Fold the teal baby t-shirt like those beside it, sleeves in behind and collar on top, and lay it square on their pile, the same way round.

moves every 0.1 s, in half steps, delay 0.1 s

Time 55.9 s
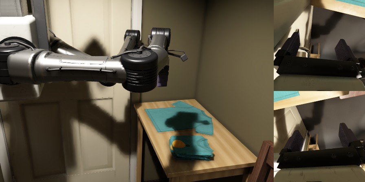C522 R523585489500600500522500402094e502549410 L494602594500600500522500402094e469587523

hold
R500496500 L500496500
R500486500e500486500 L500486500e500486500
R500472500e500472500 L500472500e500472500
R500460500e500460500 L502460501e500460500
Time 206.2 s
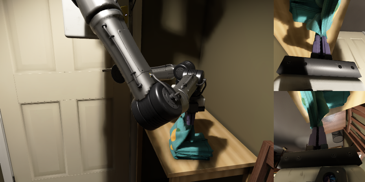C522 R554619463503600500600497505003e514567391 L553620494503600501400503495003e486591539

R528510500498500504500 L526510500500500504500
R526514500498500506500 L526512500500500506500
R528516502498500506500 L528514502500500506500
R530518502500500506500 L528518502499500508500
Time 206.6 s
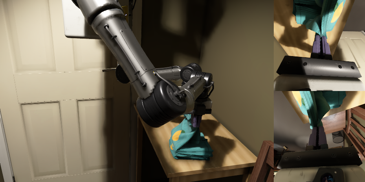C522 R560621463499600499600501505003e517567394 L558622494500600500400500495003e492590538

R528520500501500508500 L526520502499500508500
R526524500499500510500 L524524502499500510500
R526524502499500510500 L524524502501500510500
R524524504499500510500 L522524504501500510500
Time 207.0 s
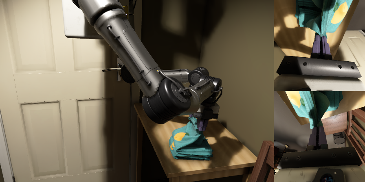C522 R566626463493600499600507505003e521566399 L564627494493600500400493495003e498589537

R522524502499500512500 L520524502499500510500
R518526505499500512500 L518524505499500512500
R519528507499500512500 L517524507499500514500
R517528507499500514500 L515526507499500514500
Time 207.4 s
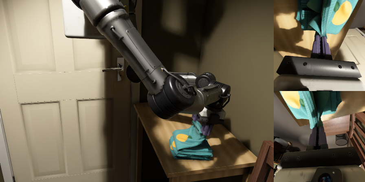C522 R571632464484599498599516505003e525566406 L569632495485599500401485495003e504588535

R515526507499500514500 L513526507499500514500
R512524505499500514500 L511524507499500514500
R510524505499500512500 L509522507499500514500
R508524505499500512500 L509520507501500512500
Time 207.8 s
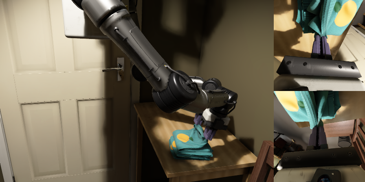C522 R575638465474597498596526505003e529566415 L571638496474597499403474495003e511586534

R504522504499500512500 L506520504501500512500
R504518504499500512500 L504518504499500512500
R504516504499500512500 L504516504499500512500
R504516504499500510500 L504514504499500512500
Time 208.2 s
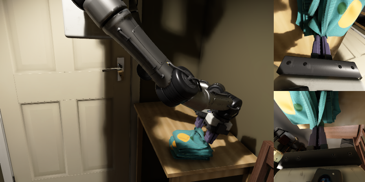C522 R576642466465594497594535505003e531565424 L573642497465594499406465495003e517583533

R502514502499500510500 L502512502499500510500
R502512502499500510500 L500510502501500508500
R500510502501500508500 L500510502501500508500
R500506502
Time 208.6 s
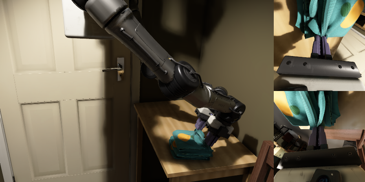C522 R577645467458591497590542504003e534563433 L573645498458591498409458495003e521581532

hold
R500500500
hold
R500500498498500500510 L500500502500500500510
R500500500498500500508 L500500502500500500508
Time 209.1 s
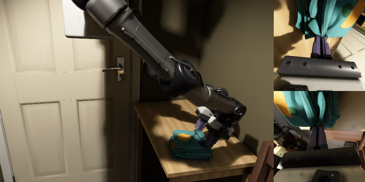C522 R577646467456590497590544505003e535563435 L574646498457590498410457495003e523580531

hold
R500500500
hold
hold
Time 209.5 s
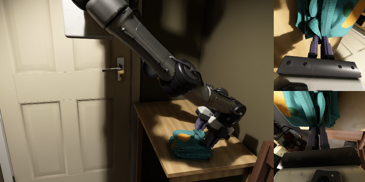C522 R577646467456590497590544504012e535563436 L574646498457590498410457495011e522580531

hold
hold
R500500500502500500517 L500500500500500500517
hold
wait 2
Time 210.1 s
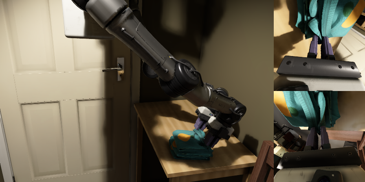C522 R577646467456590497590544505011e534563435 L574646498457590498410457495018e523580531

hold
hold
R500500500498500500521 L500500500500500500521
hold
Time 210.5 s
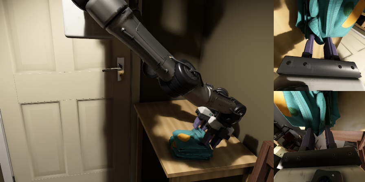C522 R577646467456590497590544505028e534563435 L574646498457590498410457495028e523580531

hold
hold
hold
hold
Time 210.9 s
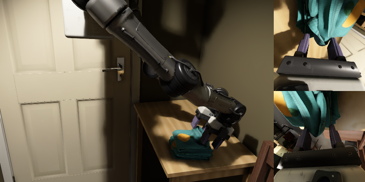C522 R577646467456590497590544504049e535563436 L574646498457590498410457495049e523580531

hold
R500498502506500496512 L500498496496498496512
R498496504509500491524 L500496494493498491524
R496496502511500487500 L499496492493498487500
R496494504511500485536 L501496492493500485532
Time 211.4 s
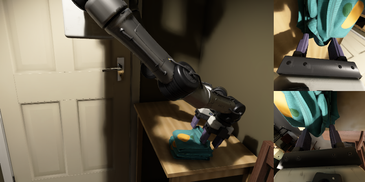C522 R577646467460592501592539506050e533564432 L574645497461592495408460496057e520582532

R498494504513502485500 L501496492491500483500
R498496506513502483500e485508457 L499498490490498481500
R498498506511502483500 L499500492490498481500e462514503
R498498504511502483500 L501500492490498481500
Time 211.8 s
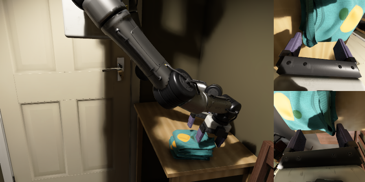C522 R576644469472596509596527508085e529567421 L574645495473596489404473497085e514584534

R498500504513502483500 L501498492491498483500
R498500504511502485500 L499500492491498485500
R500502504509502485500 L500502494491496485500
R500504504509504485500 L500504494493496485500
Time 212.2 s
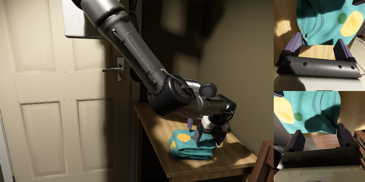C522 R576644470484597517599515508085e525569414 L574644494486597481401485497085e507587535

R496506504509504487500 L498506494495498486500
R498508502507502489500 L500508496495498488500
R498508502507502491500 L500508496495498490500
R498510502505502492500 L500510498495498490500
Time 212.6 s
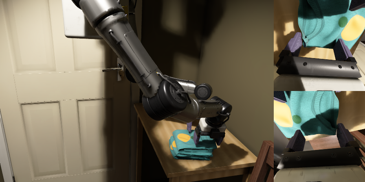C522 R576646470493597523600505507085e521571411 L574646492496597477400495496085e502588536

R498510500504502494500 L498510498495498492500
R500508500504502496500 L498508498496498494500
L500504498
R500502500500500498500
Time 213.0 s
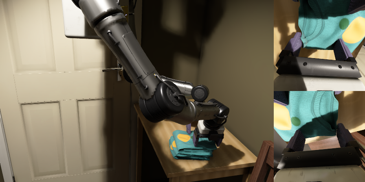C522 R575647470498596526600501506085e519572410 L573648492501597474400500494085e499589536

hold
hold
R502498500500500500505 L502498500502500500505
R504496500500500500509 L506496500502500500509
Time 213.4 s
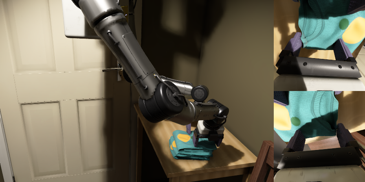C522 R575648470498597526600500506085e518573410 L573648492501597474400500494085e499589537

R508494499 L508496499
R508494499 L508496501
R510494499 L510494503
R512494499 L512492503
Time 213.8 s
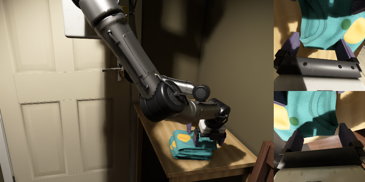C522 R577646470498597526600500506094e519572410 L575647492501597475400500494094e501589536

R516492499 L514492503
R518490499 L516490503
R520488498 L518488503
R520486498 L520486504
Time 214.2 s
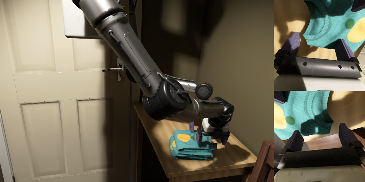C522 R580645470498597526600500506094e521571411 L579645493501597475400500494094e503588536

R516484497 L517484507
R509482493 L511482507
R503478488500502498500 L503478512500500498500
R501474482500502496500 L501474518
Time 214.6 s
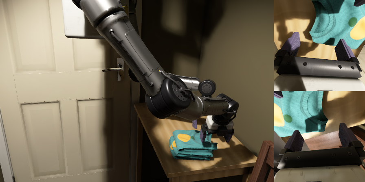C522 R583641469498597526600500506094e523569410 L582641494502597475400500494094e506588537

R500470476500500494500 L500472526502498496500
R502468472500502494500 L502468528504498494500
R500470470498502494500 L498470530504498494500
R500472470 L496472530502500494500e483504513
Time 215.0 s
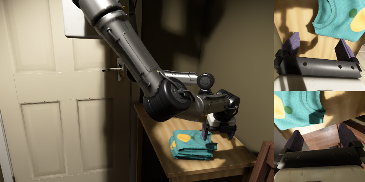C522 R583634464503597525600496504094e521568403 L582634500506597476400504493094e504589540

R496474470498500496500 L494474531502500496500
R493474468498502494500 L492474529502498496500
R489476467500502494500 L486476531504498496500
R487478469500502494500 L484478531504498494500
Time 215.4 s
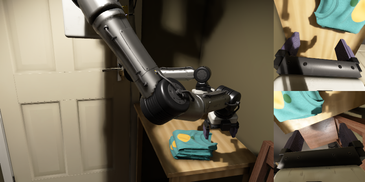C522 R583628457507597524600492503094e519566396 L580628506509597478401508492094e500590544

R487480469498500494500 L484480529504498494500
R488482471498500494500 L484480529502500496500
R490484473498502496500 L486484525502500496500
R490486477500502496500 L488486521
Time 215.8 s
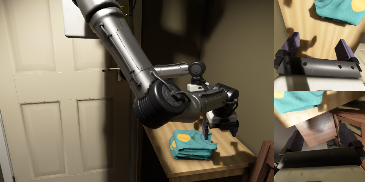C522 R580624450511597522599488503094e515564388 L577624513514597479401512492094e495591549

R493492487500500498500 L493492513502498498500
R498498494
hold
L500500500
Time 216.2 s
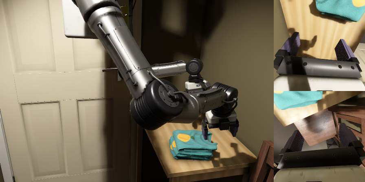C522 R579623448513597522599486502094e513563384 L575622515515597481401514491094e492591551

R498498500 L498498500
R496490498498500496500 L496490502500500496500
R496482496497502492500 L494482502501500492500
R492476495499502490500 L492476505501500490500
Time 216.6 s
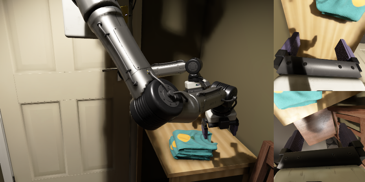C522 R578621447515597521599484502094e512563384 L575621515517597481402516491094e492591551

R492470495499502488500 L490470505501498490500
R489466493499504486500 L489466507503498488500
R489464493499504486500 L489464507503498486500
R489464493499502486500 L487464507503496486500e474502502
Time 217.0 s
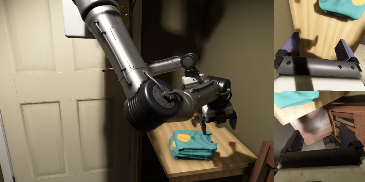C522 R576614446524595520597475500094e509561379 L573614517526595483404525491094e488591553

R489462493499502484500 L488464505503496486500e474502500
R489464493499502486500 L488466505501498486500e478500504
R490468495499502488500 L491468507501498488500
R494474494499502488500 L493472507503498488500
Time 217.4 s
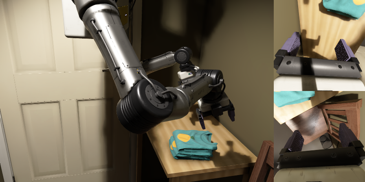C522 R574606445534592518594465499094e505560375 L570607518536592485407535489094e483592554

R494478494499502490500 L492478503503498490500
R496488498 L496488500
L500496500
hold
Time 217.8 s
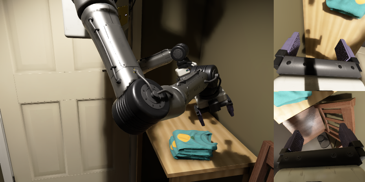C522 R573603444540590518592460498094e503559372 L569603519541590487409540488094e480591555

R500500500
hold
hold
hold
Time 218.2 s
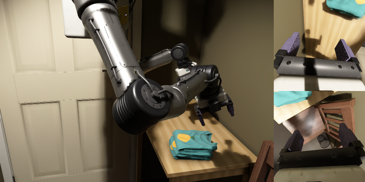C522 R573603444540590518592460498094e503559372 L569603519541590487409540488094e480591555

hold
hold
hold
hold
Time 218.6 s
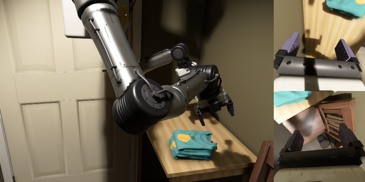C522 R573603444540590518592460498094e503559372 L569603519541590487409540488094e480591555

done
